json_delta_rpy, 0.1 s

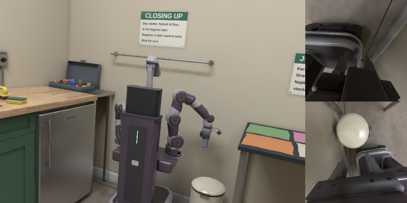R 173 -388 654, 0 0 -100, -100 -1 0, 54. L 202 235 348, -8 -40 -91, 99 -17 -1, 48. Base. Camera -1588 -529 1270, 94 30 -18, 32 -94 9

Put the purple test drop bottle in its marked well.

{"left": {"position": {"x": 0.5, "y": -8.9, "z": -4.0}, "rotation": {"roll": 0.4, "pitch": 0.1, "yaw": 0.0}}}
